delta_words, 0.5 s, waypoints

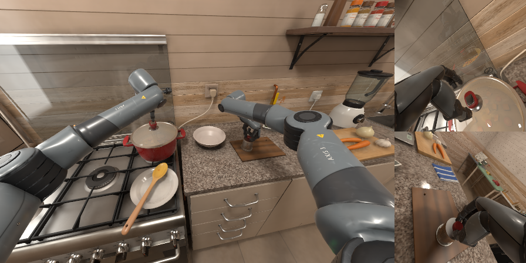R 284 424 576, 0 100 0, 81 0 -58, 16, tips 17 29 123, 25 64 125, 6 59 124, -14 43 57. L -228 294 586, -6 99 10, 44 12 -89, 62, tips 17 -7 124, 27 -86 125, 6 -86 125, -16 -86 121. Base. Head -15 34. Camera 520, 0 56 83, 100 0 0

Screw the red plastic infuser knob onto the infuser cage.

R left 1 up 1 tipaway 0 open 12t500493500i500507500m500509500r500499501 L right 0 open 1t500500500i500500500m500500500r500500500 B500500500 E500500
